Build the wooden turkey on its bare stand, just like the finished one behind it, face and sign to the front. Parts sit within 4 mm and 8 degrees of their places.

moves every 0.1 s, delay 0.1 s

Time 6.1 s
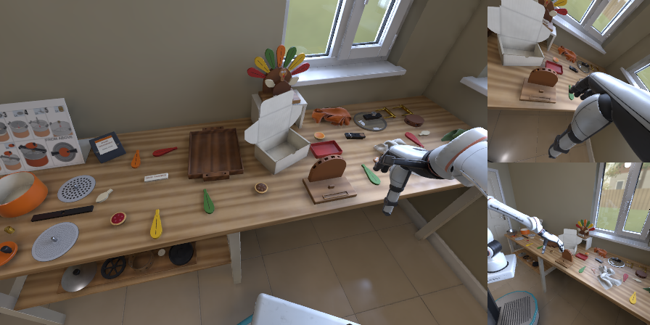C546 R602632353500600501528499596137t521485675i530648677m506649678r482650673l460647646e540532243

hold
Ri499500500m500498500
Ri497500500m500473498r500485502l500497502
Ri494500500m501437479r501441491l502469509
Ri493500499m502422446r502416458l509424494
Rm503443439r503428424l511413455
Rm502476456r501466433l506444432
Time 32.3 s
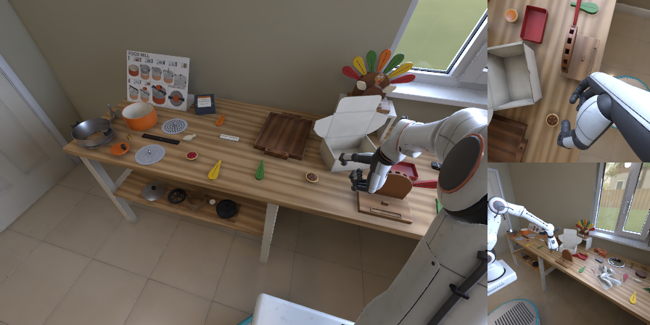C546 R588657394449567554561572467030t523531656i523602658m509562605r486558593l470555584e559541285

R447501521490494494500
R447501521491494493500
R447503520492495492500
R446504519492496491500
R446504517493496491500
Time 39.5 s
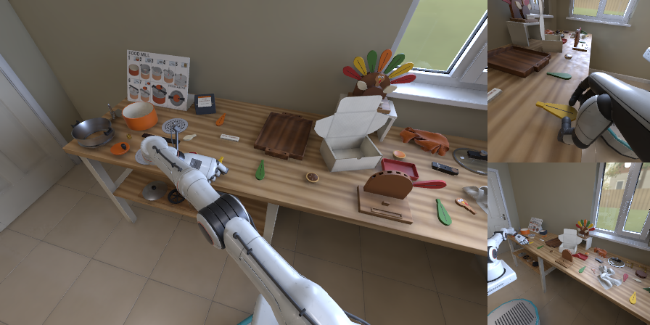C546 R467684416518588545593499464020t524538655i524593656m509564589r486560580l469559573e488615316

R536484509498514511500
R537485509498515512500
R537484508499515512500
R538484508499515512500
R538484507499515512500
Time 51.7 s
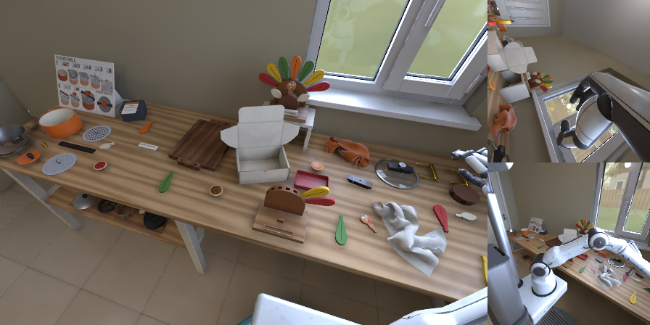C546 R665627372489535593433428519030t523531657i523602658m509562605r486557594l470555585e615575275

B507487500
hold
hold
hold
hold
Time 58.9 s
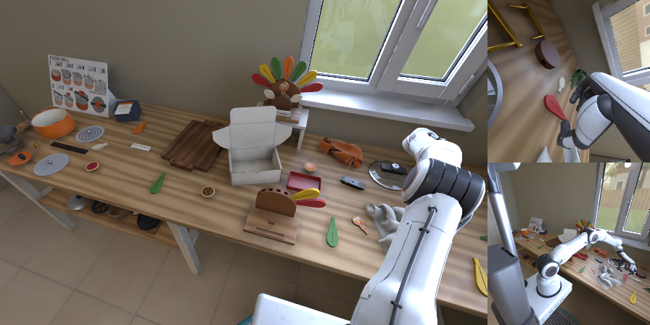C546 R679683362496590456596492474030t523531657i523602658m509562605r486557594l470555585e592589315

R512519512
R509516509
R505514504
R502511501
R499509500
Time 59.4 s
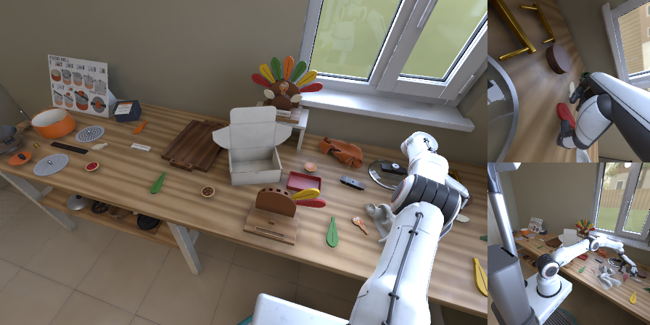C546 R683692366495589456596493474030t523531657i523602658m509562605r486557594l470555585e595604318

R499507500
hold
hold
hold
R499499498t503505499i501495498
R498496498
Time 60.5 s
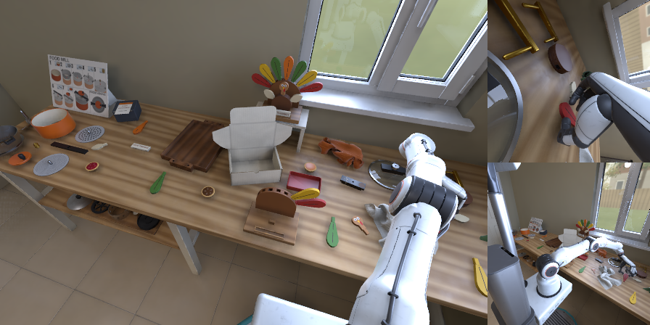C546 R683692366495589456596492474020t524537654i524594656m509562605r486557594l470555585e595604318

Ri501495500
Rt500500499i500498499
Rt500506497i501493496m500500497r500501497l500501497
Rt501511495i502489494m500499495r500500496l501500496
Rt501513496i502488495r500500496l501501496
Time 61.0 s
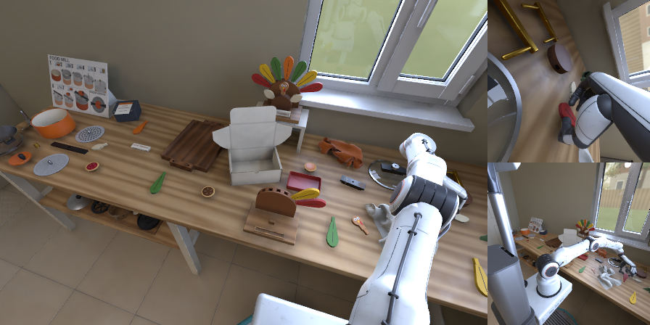C546 R683692366495590456596492474018t523538654i524592656m509562603r486557592l470556583e595604318

R499498500t502515496i502487495m500500495r500500496l501501496
R499491500m500500495r500500496
R500483499r500500496l500501497
R500473499t503514494m500500496r499501496l500501497
R500466500m500500496r499501496l500501497
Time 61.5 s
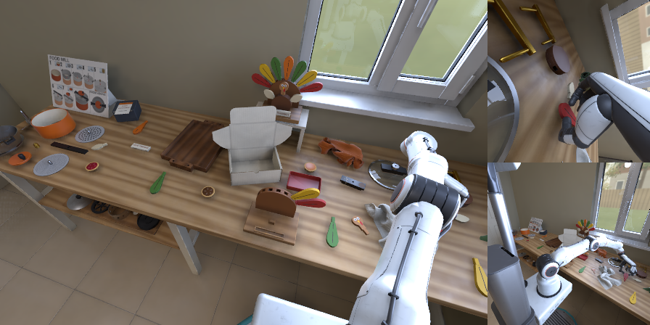C546 R683688366495590456596492474017t523539655i524592657m509561596r486557586l470557578e594600318

R500458500
R499455499m500501496r500501496l500501497
R499461499
R499471499
R499484498m500502498r500502499l500500499
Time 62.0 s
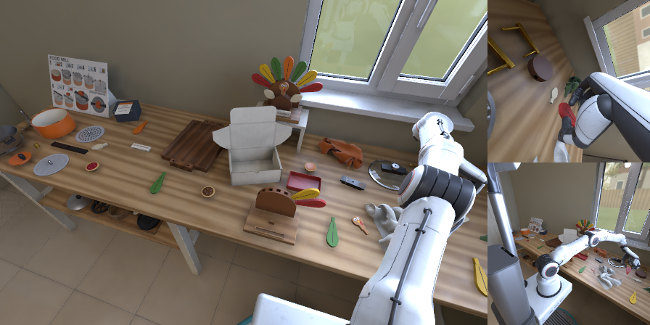C546 R683667366496590456596492474018t524539655i524592657m509562590r486558581l469559573e593592316

hold
R499499499
Rr499502499
hold
B495502500
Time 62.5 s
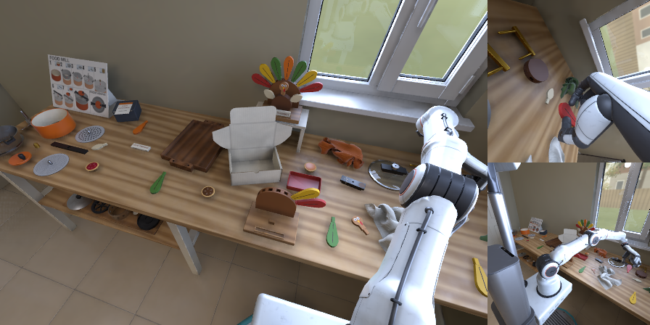C546 R683665366495590456596492474019t524539655i524592657m509564589r486561580l469559573e593592316

B486505500
B476508500
B468510500
B460513499
B452516499
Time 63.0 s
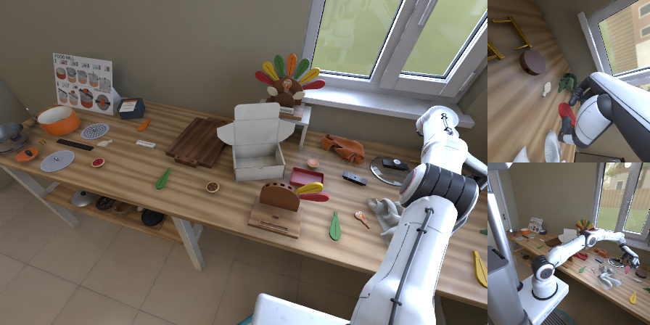C546 R683664366495589456596492474019t524539655i524592657m509564589r485561579l469559572e591591313

B445518499
B441519500
B438520500
B435521499
B435521499
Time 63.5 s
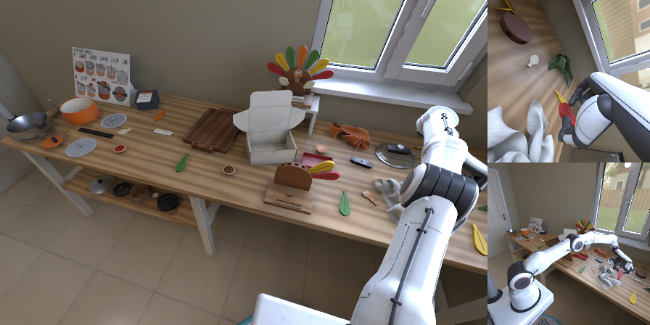C546 R683665366495589456596492474019t524539655i524592657m509564589r485561579l469559572e591591312

B436521499
B439520499
B443518499
B447517500
B454515500
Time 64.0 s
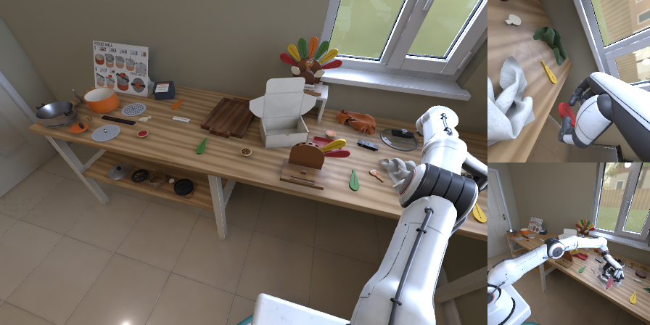C546 R683665366495590456596492474019t524539655i524592657m509564589r485561579l469559572e591592314

B461513499
B469510499
B478507500
B488504500
hold
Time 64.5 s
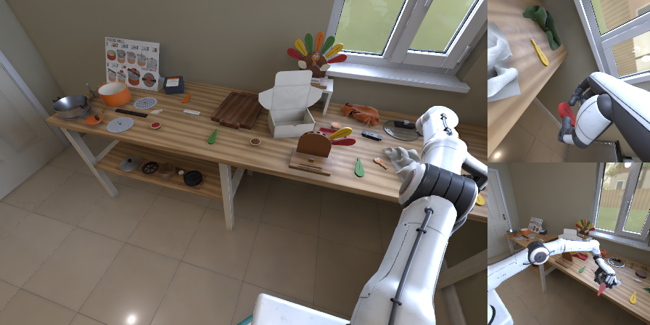C546 R683664366495590456596492474019t524539655i524592657m509564589r485561579l469559572e593592316

hold
hold
hold
hold
hold
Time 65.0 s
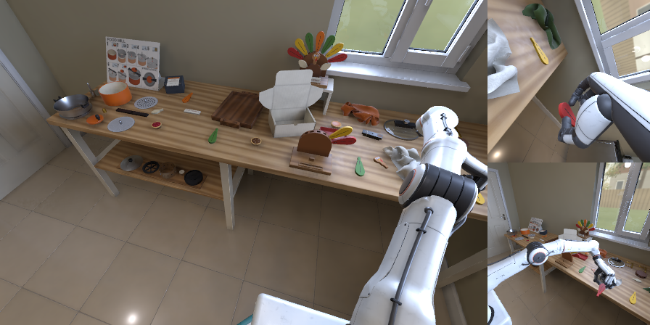C546 R683665366495590456596492474019t524539655i524592657m509564589r485561579l469559572e593592316

hold
R496497510503497502500
R493495521507494504500
R490493531510491505500
R488493536512489505500
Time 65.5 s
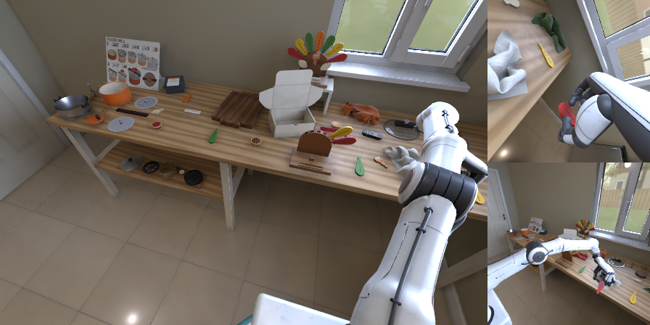C546 R681663375494593463598499481019t524539655i524592657m509564589r485561579l469559572e592590316

R487492541514488505500
R486492542515488506500
R486491543515488505500
R486491543515488505500
R484491544516488505500
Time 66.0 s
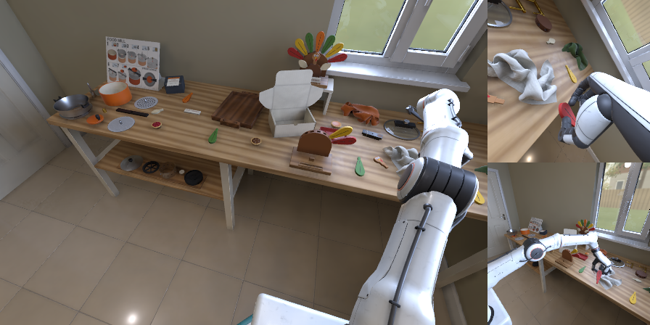C546 R673660398490598484599511505019t524539655i524592657m509564589r485561579l469559572e589587316

R484491543517488504500
R483491543518488503500
R483490544518489503500
R482491544517490503500
R481490545518490503500
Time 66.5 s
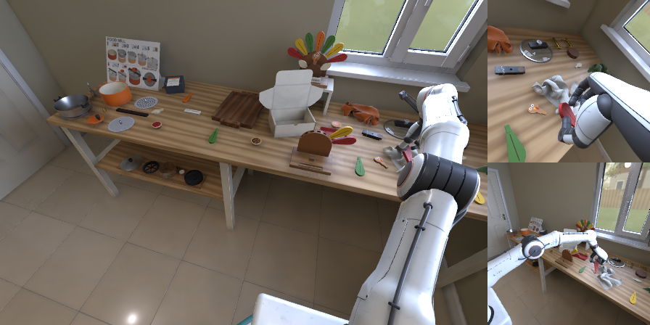C546 R663656424484598509595512530019t524539655i524592657m509564589r485561579l469559572e588584316

R479490544518490502500
R477490545519490501500
R475490545519491500500
R474490544519492499500
R473490544518493498500
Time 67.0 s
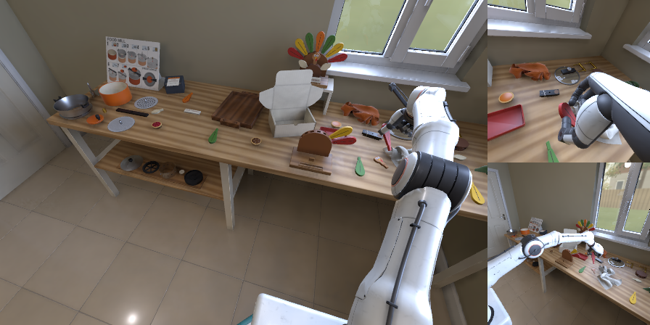C546 R651651449479591535587501550019t524539655i524592657m509564589r485561579l469559572e585584317

R470489544518493497500
R468489542517494495500
R466489540516494493500
R463489538515494491500
R461489536515494489500
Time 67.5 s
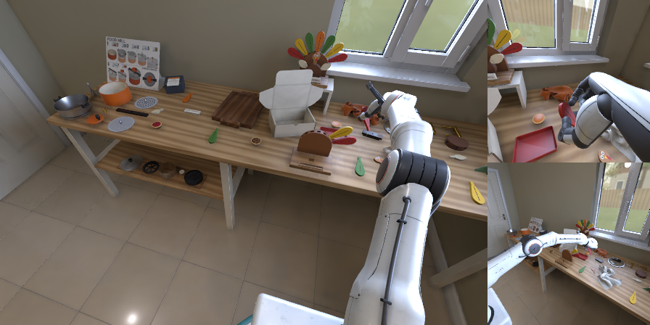C546 R633645473483581556578477558019t524539655i524592657m509564589r485561579l469559572e578587322

R460489533514493487500
R461490529512493486500
R459491526512493486500
R457491523513494486500
R454491521514494487500
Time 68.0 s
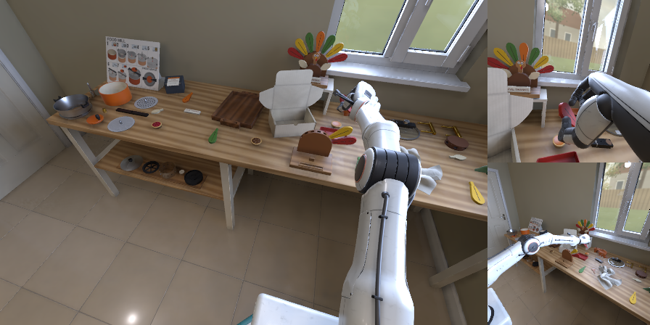C546 R612639489494569572561445558019t524539655i524592657m509564589r485561579l469559572e570589327

R452493518515495489500
R448495515516497491500
R445498511518500493500
R444499505518504494500
R445503499517508496500
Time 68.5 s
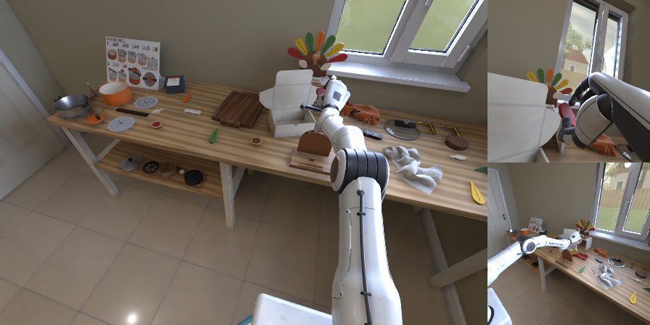C546 R585635497503546589548422539019t524539655i524592657m509564589r485561579l469559572e557595331

R447505491516511497500
R450509485514514497500
R453512478511516496500
R456516472509517496500
R458518466507518496500
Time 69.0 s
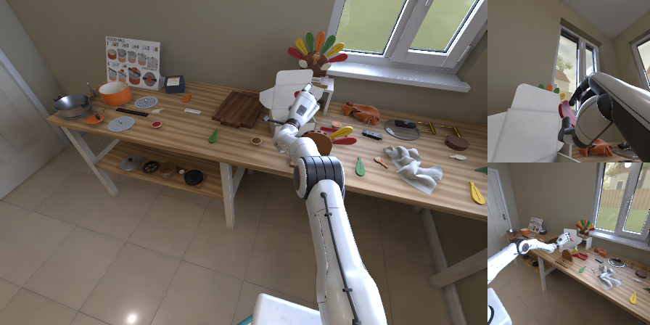C546 R561639488528524593549413507019t524539655i524592657m509564589r485561579l469559572e538604335

R462519464506518495500
R464520461505518495500
R467522459503518495500
R469521458502517494500
R475521461501515494500
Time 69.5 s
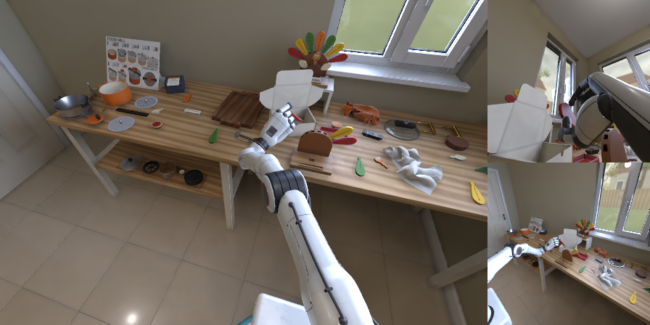C546 R542651465559513579538409486019t524539655i524592657m509564589r485561579l469559572e521616333

R488518470501511495500
R499513480501507496500
R504507489500504498500
hold
hold
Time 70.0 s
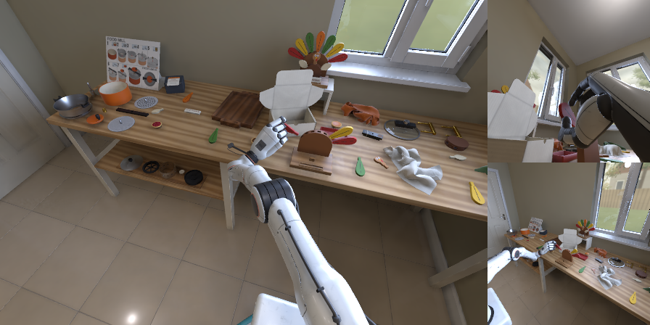C546 R541656458567510574533407483019t524539655i524592657m509564589r485561579l469559572e517622332

hold
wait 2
R502499499
hold
R502499498
hold
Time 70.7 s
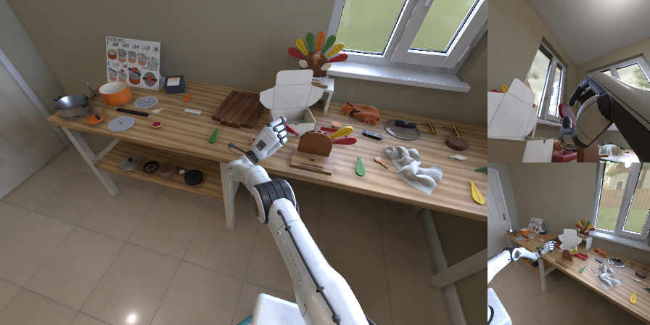C546 R541656458567510574533407483019t524539655i524592657m509564589r485561579l469559572e517622332

hold
R501498499
R504500500501501501500
R511502501501501504500
R513504500501501504500
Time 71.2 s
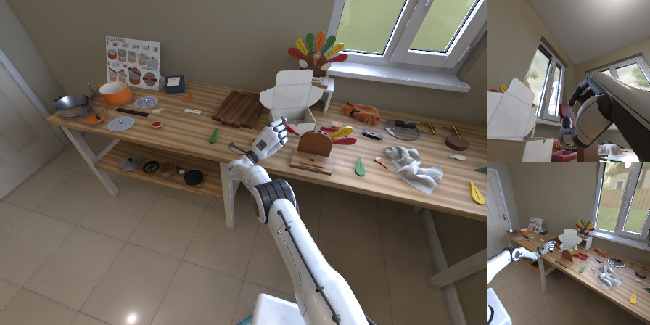C546 R543657458567511573535408482019t524539655i524592657m509564589r485561579l469559572e518623332

R511502499t503515493i502487495
R508503497
R507501497
hold
R502500498
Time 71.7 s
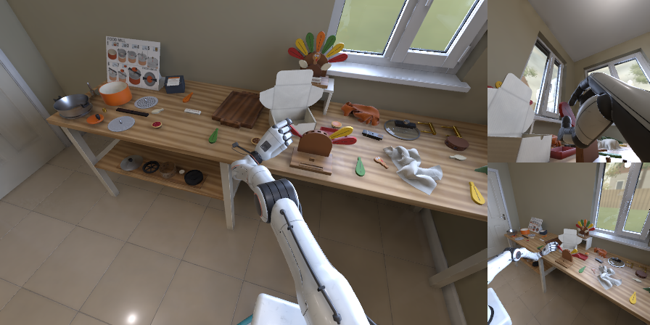C546 R547658458567511573536409481018t525539654i524593658m509564589r485561579l469559572e519623333

hold
Rt502514495
R501498499
hold
hold
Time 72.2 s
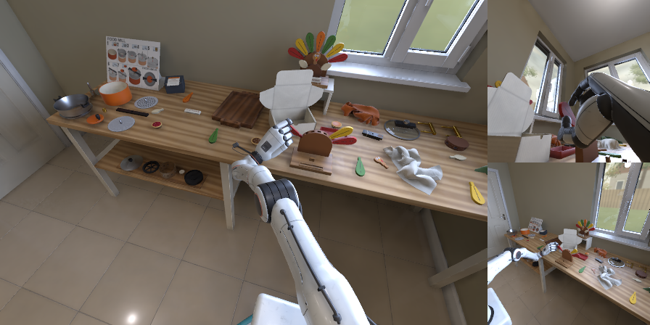C546 R547658458567512573536409481018t525539654i524593658m509564589r485561579l469559572e519623333

R503500498
R506501497
R508502496
R508502496
R507502497
